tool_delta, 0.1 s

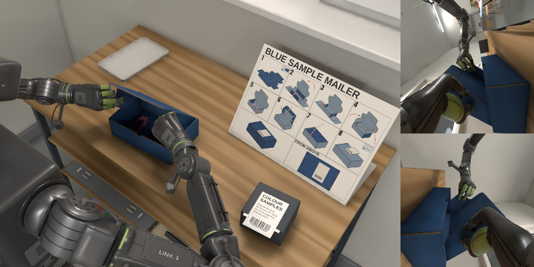R -85 873 851, 15 42 90, -84 -42 33, 0, tips 14 33 122, 23 45 124, 6 46 123, -10 43 56, -22 42 51. L -244 876 954, 84 30 46, -54 36 76, 0, tips 13 -32 123, 22 -44 123, 6 -47 124, -10 -42 56, -22 -42 51. Base. Camera 999, 0 73 68, 100 0 0

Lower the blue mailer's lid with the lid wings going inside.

R501501501499501500500t504520493i497490495m498491494r500500500l500500500 L503497500503501500500t510461480i494518489m498518486r500500500l500500500 B500500500
